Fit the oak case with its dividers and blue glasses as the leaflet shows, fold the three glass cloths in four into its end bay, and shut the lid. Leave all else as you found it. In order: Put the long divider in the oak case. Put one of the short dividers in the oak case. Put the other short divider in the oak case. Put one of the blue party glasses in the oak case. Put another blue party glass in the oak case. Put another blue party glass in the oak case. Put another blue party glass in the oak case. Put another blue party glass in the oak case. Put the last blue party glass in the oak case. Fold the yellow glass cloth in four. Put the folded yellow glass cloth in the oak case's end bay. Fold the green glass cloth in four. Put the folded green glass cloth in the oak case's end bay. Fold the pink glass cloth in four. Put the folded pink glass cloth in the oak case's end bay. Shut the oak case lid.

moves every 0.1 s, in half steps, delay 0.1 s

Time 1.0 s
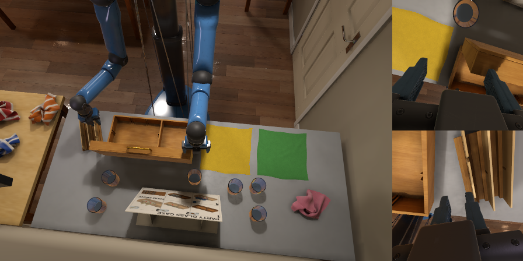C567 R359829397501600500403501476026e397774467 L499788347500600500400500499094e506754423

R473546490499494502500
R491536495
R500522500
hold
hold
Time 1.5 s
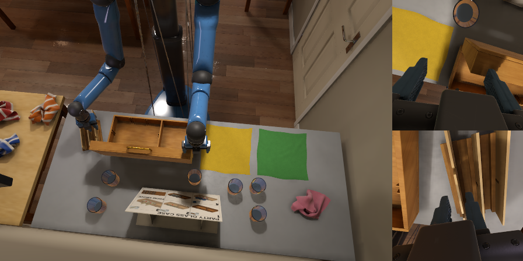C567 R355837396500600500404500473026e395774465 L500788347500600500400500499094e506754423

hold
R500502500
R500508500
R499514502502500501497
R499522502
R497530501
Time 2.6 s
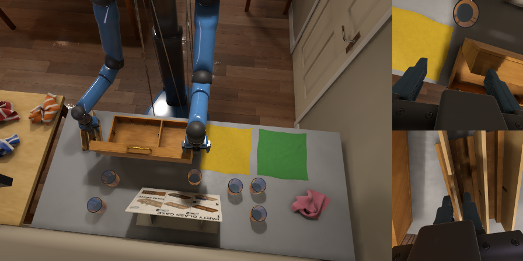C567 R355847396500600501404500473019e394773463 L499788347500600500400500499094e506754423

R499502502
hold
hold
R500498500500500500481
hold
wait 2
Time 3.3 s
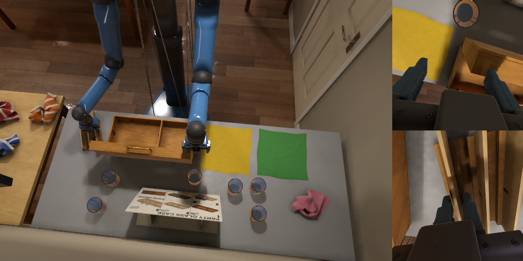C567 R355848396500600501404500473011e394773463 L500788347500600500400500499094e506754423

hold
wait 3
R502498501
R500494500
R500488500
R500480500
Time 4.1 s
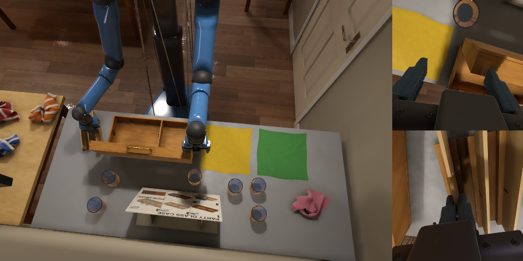C567 R355847396500600501404500473008e394774464 L499788347500600500400500499094e506754423

R502474501498500499500
R501470503
R499464502
R500458504
R501454512
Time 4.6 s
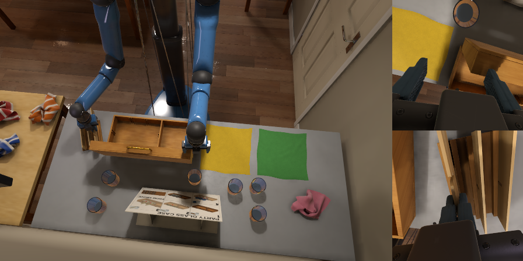C567 R355839396500600500404500473008e395774465 L500788347500600500400500499094e506754423

R501452519500498500500
R504456522500494500500
R507466524501488498500
R514482524501482498500
R520492518500476500500
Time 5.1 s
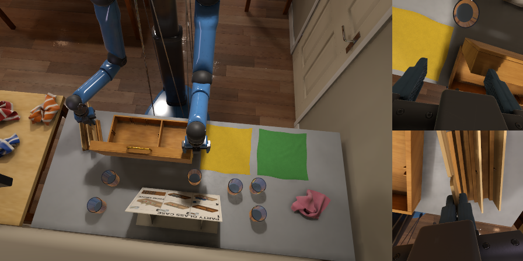C567 R356829401500600500405500469008e397775469 L500788347500600500400500499094e506754423

R523498517500472500500
R523498517500472500500
R524498515500472500500
R526498512500472500500
R531498505500472500500
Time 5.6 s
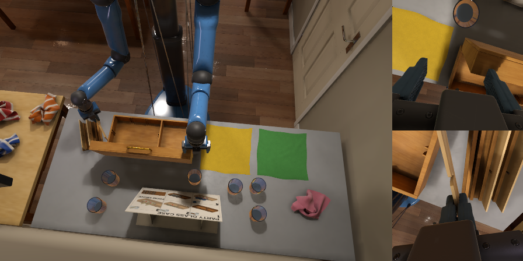C567 R362827406500600500417500444008e401776476 L500788347500600500400500499094e506754423

R538500500500472500500
R541500495500472500500
R541500492500472500500
R541500492501474498500
R541498491501474498500
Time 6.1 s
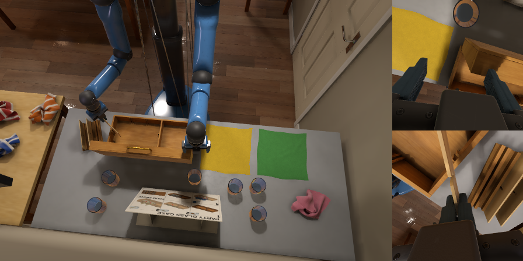C567 R373827405500600500435500424008e403776479 L500788347500600500400500499094e506754423

R541498491498472499500
R542500493498472499500
R543500491500474500500
R545498488500474500500
R551500485500476500500
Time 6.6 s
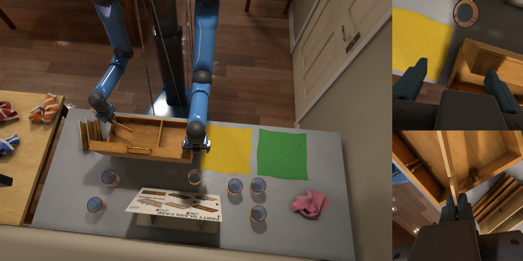C567 R385827402500600500457500410008e404776479 L500788347500600500400500499094e506754423

R557500478501478498500
R561500476499480497500
R561500476498480499500
R557502478500482500500
R552500480500484500500
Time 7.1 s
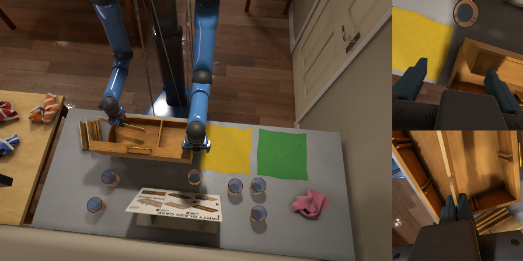C567 R399828397500600500474500403008e404776476 L500788347500600500400500499094e506754423

R546500482499484497500
R540502485499486497500
R532506488500490500500
R523508492500494500500
R514510496500496500500
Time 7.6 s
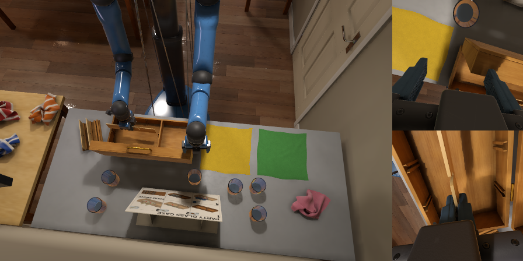C567 R411829392500600500488500401003e405775471 L500788347500600500400500499094e506754423

R506510497
R504508497498498499500
R503506499
hold
hold
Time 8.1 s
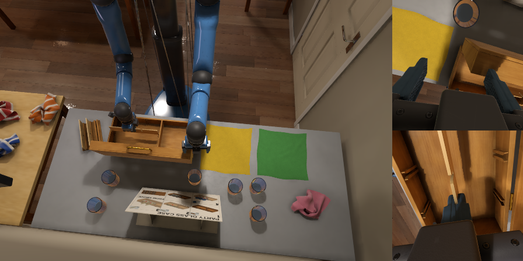C567 R413831391500600500490500400003e405775471 L500788347500600500400500499094e506754423

hold
R499500502
R499502502502500501500
R498506499
R498508499
R500510500
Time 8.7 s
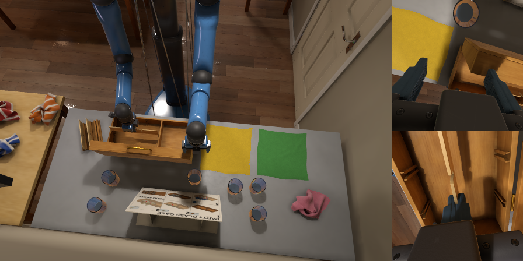C567 R413832391500600500490500400003e405775470 L500788347500600500400500499094e506754423

R500510500
R500510500
R499510502
R502510501
R502512501
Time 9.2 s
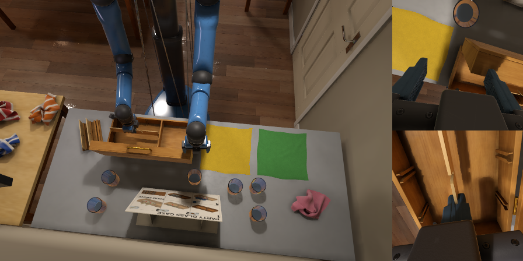C567 R413836391500600500490500401003e405775470 L500788347500600500400500499094e506754423

R499510502
R499510502
R499510502
R502510501
R502510501
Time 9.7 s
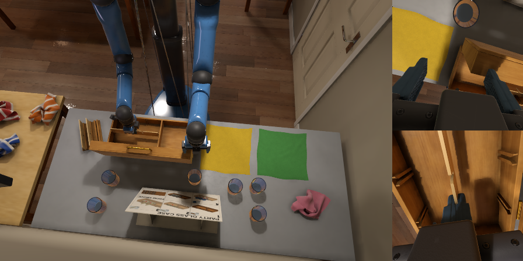C567 R413838391500600500490500401003e405775470 L500788347500600500400500499094e506754423

R499510502
R499510502
R499510502
R500510500
R500510500
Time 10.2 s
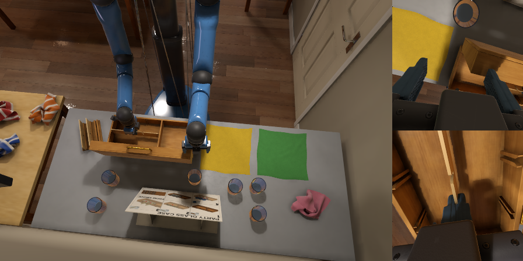C567 R413842391500600500490500401003e405775470 L500788347500600500400500499094e506754423

R501510503
R501512503
R499512502
R499510502
R499510502
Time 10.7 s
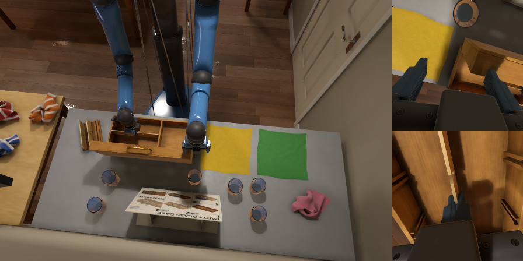C567 R413845391500600500490500401003e405775470 L500788347500600500400500499094e506754423

R499510502
R499508502
R499506502
hold
hold
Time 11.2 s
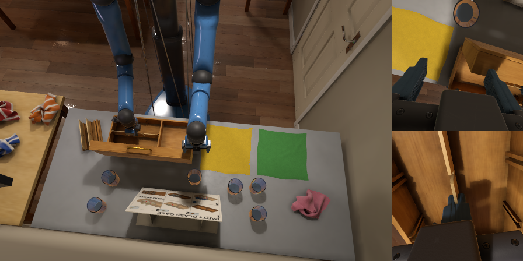C567 R413846391500600500490500401003e405775469 L500788347500600500400500499094e506754423

hold
R500500500500500500500
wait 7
R500500500500500500519
hold
hold
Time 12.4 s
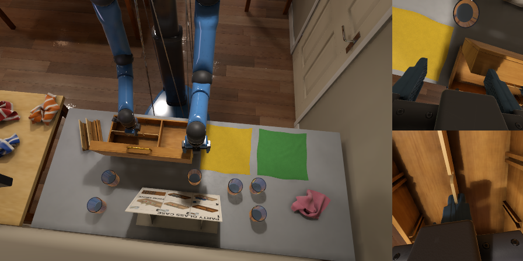C567 R413846391500600500490500401003e405775469 L500788347500600500400500499094e506754423

hold
hold
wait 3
R499498502
R501494503501500498500
R502482501
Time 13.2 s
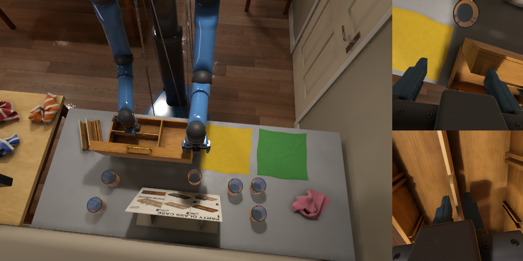C567 R413846391500600500490500401022e405775469 L500788347500600500400500499094e506754423

R500470500
R499460502
R497452501
R488452501500506500500
R476460503500514500500
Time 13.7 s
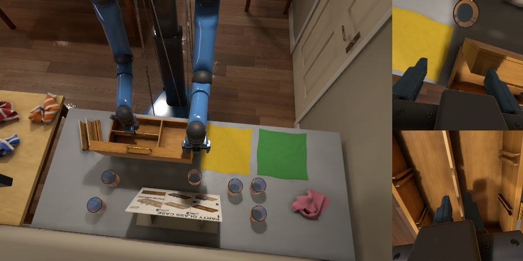C567 R412836391500600500489500401022e405775471 L500788347500600500400500499094e506754423

R460476506500522500500
R448490508500528500500
R442498510502532501500
R442498510502532501500
R442496507500532500500
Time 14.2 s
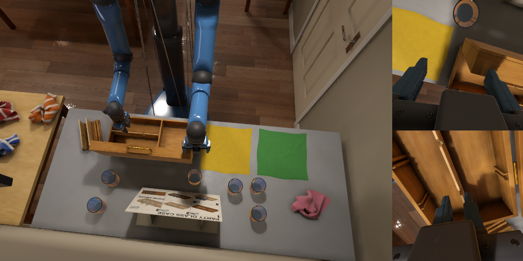C567 R400831393501600500465501406022e403775473 L500788347500600500400500499094e506754423

R442496507500532500500
R443498508500532500500
R442498507501532503500
R441498509501534503500
R441496509500534500500
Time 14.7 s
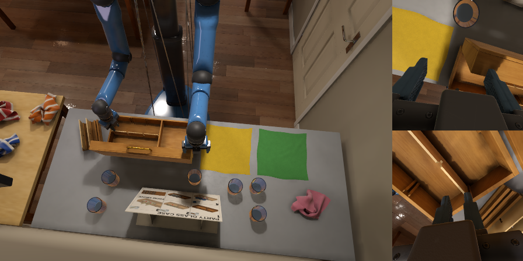C567 R384831395501600500438501421022e402775473 L500788347500600500400500499094e506754423

R441498509500532500500
R437498507502532501500
R431500506502532501500
R425502505499532502500
R422504506499532502500
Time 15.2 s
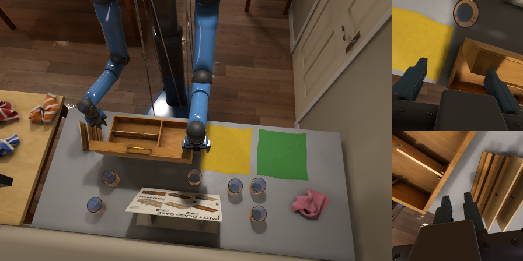C567 R366831397501600501417501444022e398775469 L500788347500600500400500499094e506754423

R424504507502532501500
R427504504502530501500
R436506504499526502500
R452514504499520502500
R472522501500512500500
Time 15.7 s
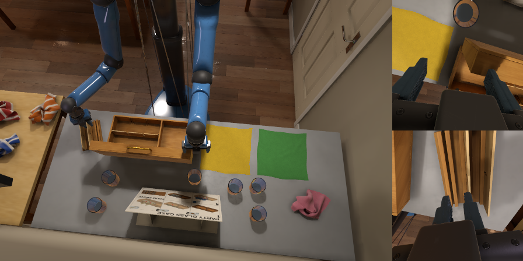C567 R346832399501600500405501469022e392773464 L499788347500600500400500499094e506754423

R487528502502506501500
R496528500
R500522500
R500512500
R500506500
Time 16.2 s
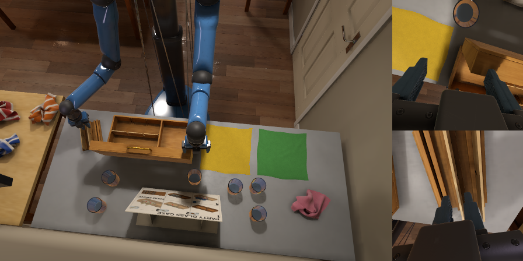C567 R344839399501600501404501473022e390773462 L500788347500600500400500499094e506754423

hold
hold
hold
R500510500498500499497
R500522500497500501494
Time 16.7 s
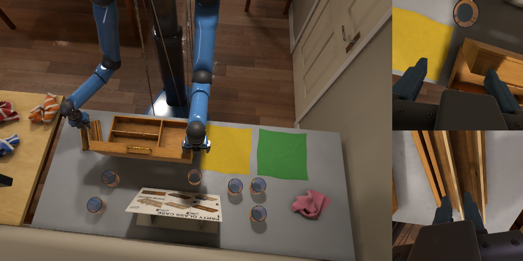C567 R344841399501600500404501473022e390773462 L500788347500600500400500499094e506754423

R499528502
R499526502
R498514499
R500504500
hold
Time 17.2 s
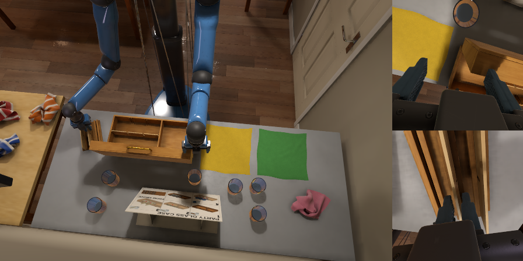C567 R343846399500600500404500473016e390773462 L499788347500600500400500499094e506754423

hold
hold
hold
R500500500500500500484
hold
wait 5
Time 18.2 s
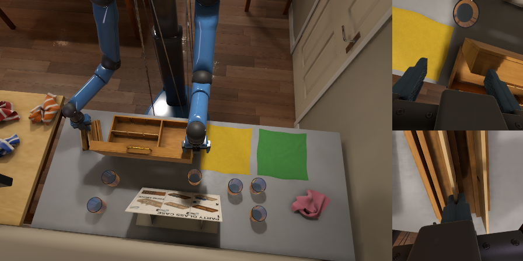C567 R343846399500600500404500473003e390773462 L500788347500600500400500499094e506754423

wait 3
R500494500
R500490500
R500482500
R502472501
R501462503
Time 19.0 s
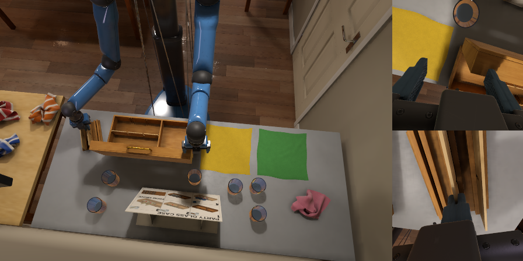C567 R343843399500600500404500473003e390773463 L499788347500600500400500499094e506754423

R503454504500502500500
R506446506500504500500
R516442509500506500500
R531450510500510500500
R547464509500514500500
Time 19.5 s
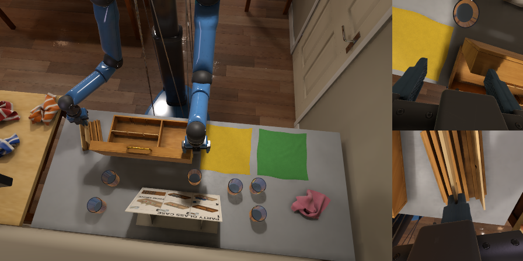C567 R347828401500600499402499478003e394774466 L499788347500600500400500499094e506754423

R564482507501516498500
R575494504501518498500
R578498503500520500500
R577498505500520500500
R577500505501520498500
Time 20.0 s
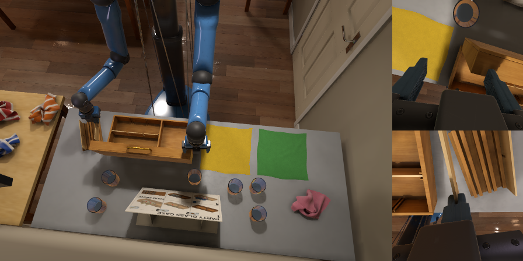C567 R367825402499600500400499496003e401775474 L500788347500600500400500499094e506754423

R576500502501520498500
R576498502498518499500
R577498501498514499500
R577500496
R577502492501502498500
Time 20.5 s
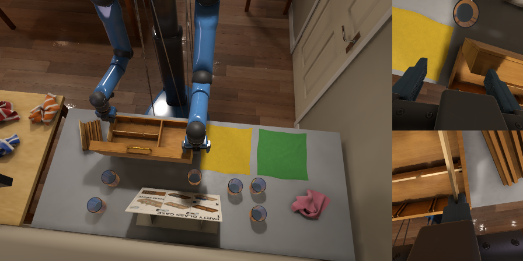C567 R388825402499600499400499510003e404776480 L500788347500600500400500499094e506754423

R576502489
R576502489
R576500489
R576500489
R572500489
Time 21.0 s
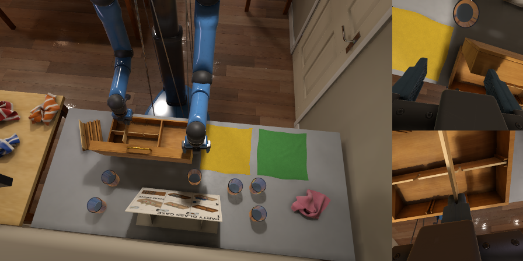C567 R409826399499600500401499510003e404776478 L499788347500600500400500499094e506754423

R567502490
R557504492
R545506492
R532508492
R521512495
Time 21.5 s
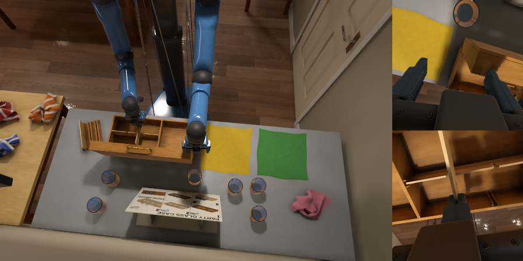C567 R423827396500600500401500510003e405775474 L500788347500600500400500499094e506754423

R511512497
R504508497
hold
R500500500
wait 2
R502500501
R502502501
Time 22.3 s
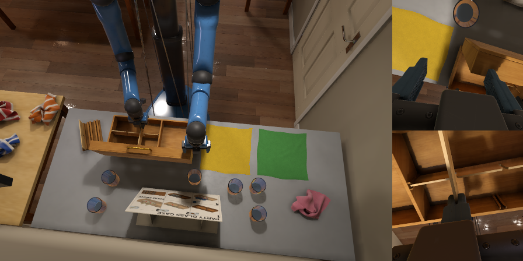C567 R425829396500600500400500510003e406775473 L500788347500600500400500499094e506754423

R500506500
R500508500
R500510500
R500510500
R500510500
